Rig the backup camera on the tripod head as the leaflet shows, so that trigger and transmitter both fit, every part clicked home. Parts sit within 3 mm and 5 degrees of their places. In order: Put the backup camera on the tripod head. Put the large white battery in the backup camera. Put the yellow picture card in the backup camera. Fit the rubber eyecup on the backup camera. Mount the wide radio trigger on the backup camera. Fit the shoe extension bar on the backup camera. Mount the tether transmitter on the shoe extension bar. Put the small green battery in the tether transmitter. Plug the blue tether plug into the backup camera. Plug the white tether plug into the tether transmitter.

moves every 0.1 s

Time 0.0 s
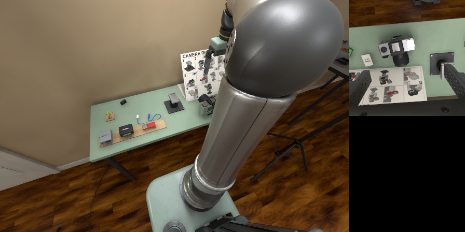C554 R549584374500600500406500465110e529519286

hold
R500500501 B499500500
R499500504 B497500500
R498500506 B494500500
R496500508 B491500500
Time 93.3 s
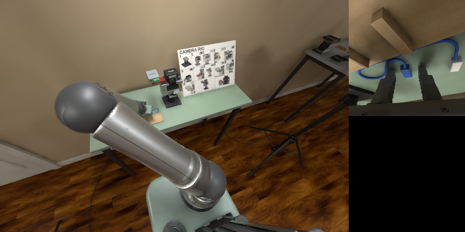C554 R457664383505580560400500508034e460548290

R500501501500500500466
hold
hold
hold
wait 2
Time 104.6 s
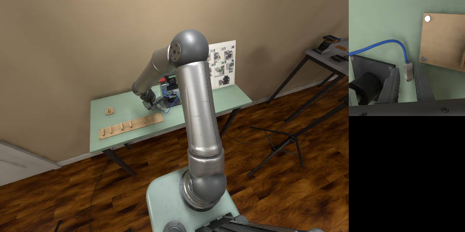C554 R481660383536591521420542458021e510543332

R503509502
R503507502
R503505501
R502503500
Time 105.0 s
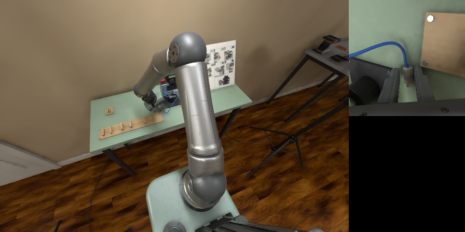C554 R482664383537590521420543457021e510544334

R501502500500500500497
hold
R501501501
hold
R502501501
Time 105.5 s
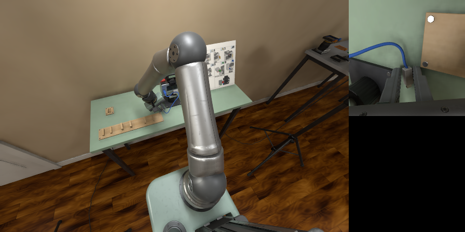C554 R482664384537591521420542457018e510544334

R502501501500500500500
hold
hold
R502501500499500500500
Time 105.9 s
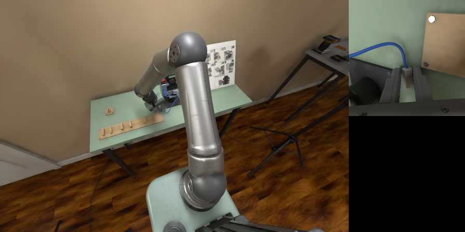C554 R482664384537591521420542457018e510544334

R502501498
R503502497499500500500
R503502496
hold
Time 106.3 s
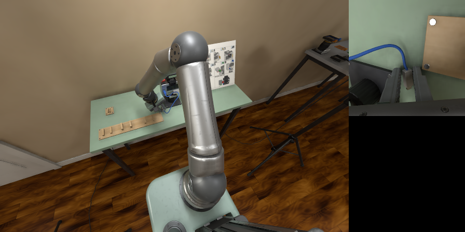C554 R483664383536591520420541457018e511544334

hold
hold
R501503499500500500497
R501503498
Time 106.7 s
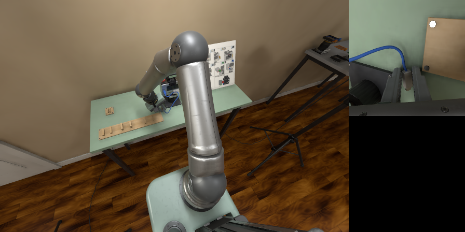C554 R483664382536591520420541457016e511544334

R500503498500500499497
hold
R499503499
hold
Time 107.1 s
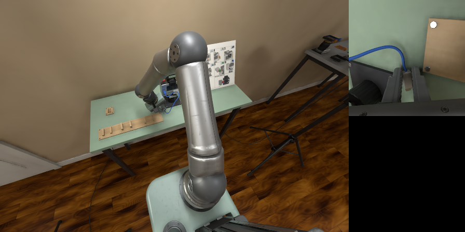C554 R484664382537591521420542457014e510544334

R499503499499500501500
hold
hold
R500502497
R501502494
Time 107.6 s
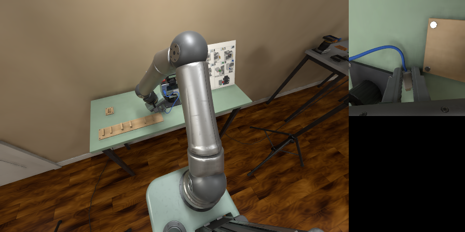C554 R484664382537591520420542457014e510544333

R503501490498499502500
R504501487497498503500
R505501486496498506500
R505501485494498509500e523492496
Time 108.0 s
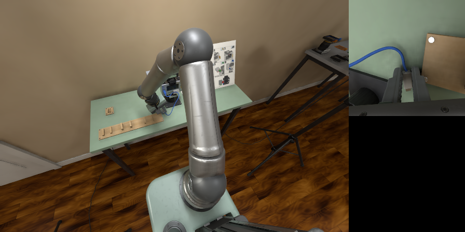C554 R485664377531593518419536454014e514541331

R505501486493498511500
R504500489494498512500
R502500492495499509500
R502501495496499506500
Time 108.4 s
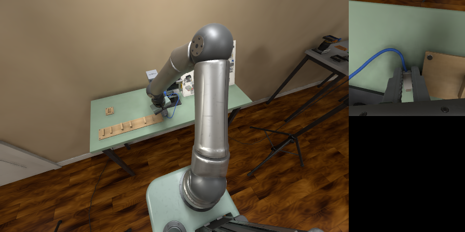C554 R487665372516598510416519449013e524539330

R501503498497500504500
R502504498
hold
hold
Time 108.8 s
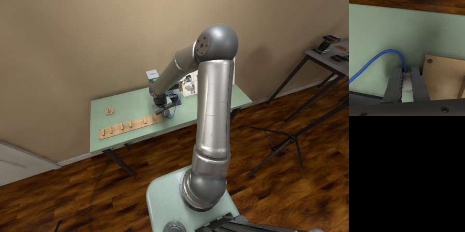C554 R488665372513599507415514449013e526539330

hold
R500502499500500500494
R500502499500500500494
R500502499500500499494
hold
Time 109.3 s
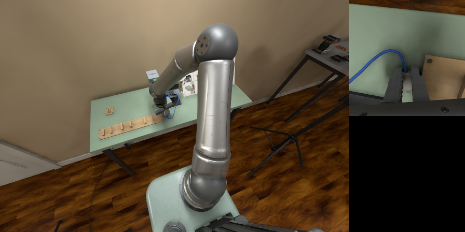C554 R487665371513599508415515449012e526539330

hold
hold
R500493499
R500482499
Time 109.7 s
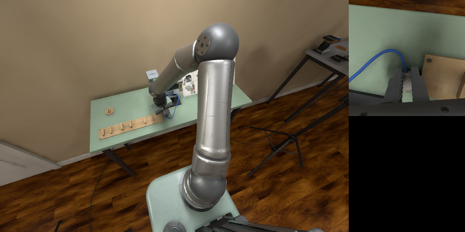C554 R487663371513599507415515449012e526538329

R498471497499501501500
R496465495498502502500
R494461493498504502500
R492459492498505502500e507485475
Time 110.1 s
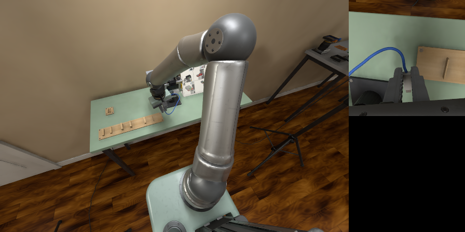C554 R485647369511599505413512452012e529531320

R490459494498505503500
R489460498497505503500
R488460501497504503500
R489460502498504503500
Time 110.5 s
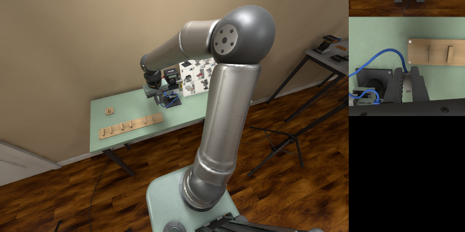C554 R480629368506600501409506458012e530526310

R491459502498505503500
R491460503498505503500
R492464507498504503500
R493471510498503502500e503502505
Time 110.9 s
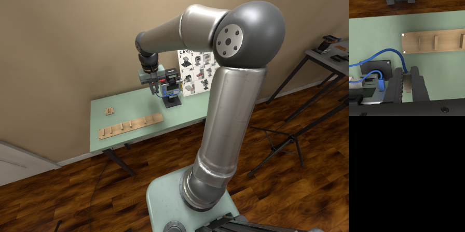C554 R477612370502600498407501464012e530524305

R494483513
R495494514499501500500
R495499511
R497500508
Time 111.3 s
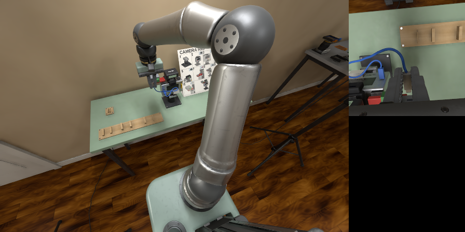C554 R475609375501600496406500465012e530527311

hold
hold
R500501500
hold
hold
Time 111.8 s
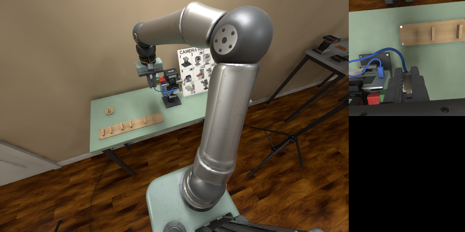C554 R474609376501600496406500465012e530527312

R499499502
R498499504501500500500
R498499505
R498499505
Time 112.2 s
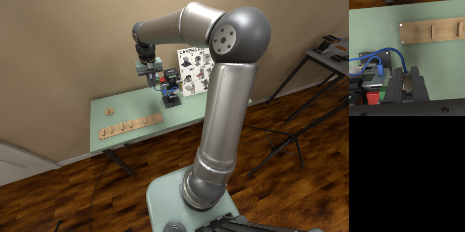C554 R474609377501600497406500465012e530527313

R498500506
R499500506
R498501506
R497501508501501501500
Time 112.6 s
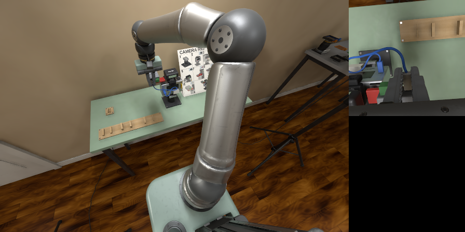C554 R473609379502600497406500465012e529529315

R497501509502501501500
R497500508502500501500
R500500501500500500500
hold
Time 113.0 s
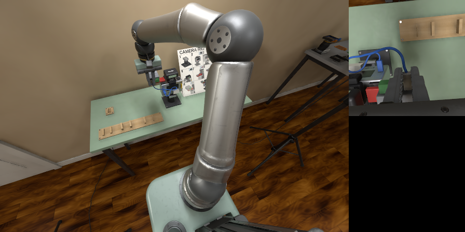C554 R473609380502600496406500466012e529529316

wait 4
R500500500500500500500
hold
hold
hold
R500500500500500500510
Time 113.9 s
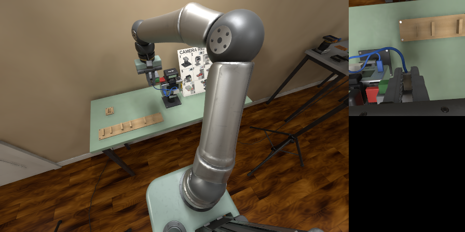C554 R473609380502600496406500466012e529529315

R500500500500500500508
hold
hold
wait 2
R501490496501500501503
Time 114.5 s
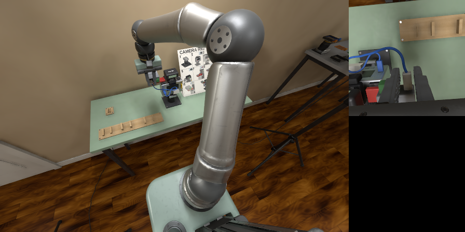C554 R473609380502600496406500466020e529529315

R504479491501500501519
R508473481
R510474474500500500511
R509479473
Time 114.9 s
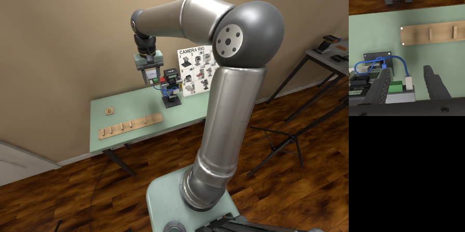C554 R476598372501600497406500466050e529523303

R507486479
R504493489
hold
hold
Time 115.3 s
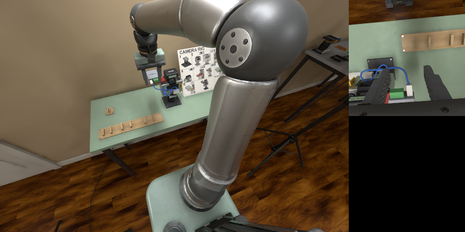C554 R478594366501600497406500466050e528520294

hold
hold
hold
hold
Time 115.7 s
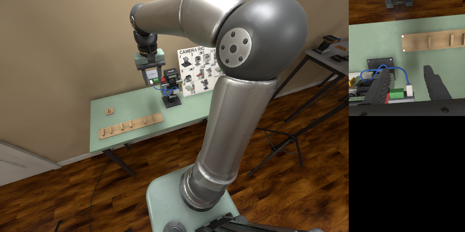C554 R478594366501600497406500466050e528521295

hold
hold
hold
hold
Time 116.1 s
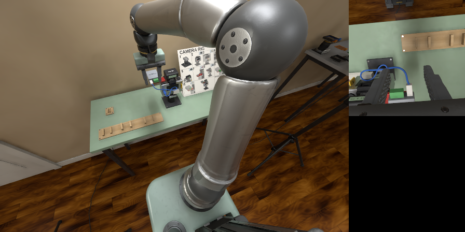C554 R478594366501600497406500466050e528521295

done
